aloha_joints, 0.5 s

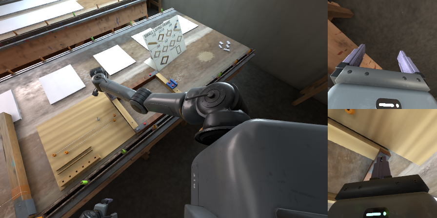R joints 48 18 17 37 30 -88 39, 602 -537 847, 0 0 -100, 100 -6 0, 3. L joints 9 -2 -15 77 -8 -86 22, 463 128 693, 0 0 -100, 0 100 0, 94. Torso joints 448. Base. Head -83 60. Camera 168 -66 1564, 6 -49 -87, -99 -12 0
[0.149, -0.029, -0.256, 1.345, -0.132, -1.496, 0.389, 1.00, 0.845, 0.311, 0.293, 0.649, 0.522, -1.530, 0.685, 0.03, 0.448, 0.000, 0.000, 0.000, -1.451, 1.052]

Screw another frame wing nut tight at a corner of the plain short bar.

[0.150, -0.029, -0.256, 1.345, -0.132, -1.496, 0.389, 1.00, 0.773, 0.350, 0.339, 0.739, -0.036, -1.575, -0.009, 0.38, 0.448, 0.000, 0.000, 0.000, -1.451, 1.052]
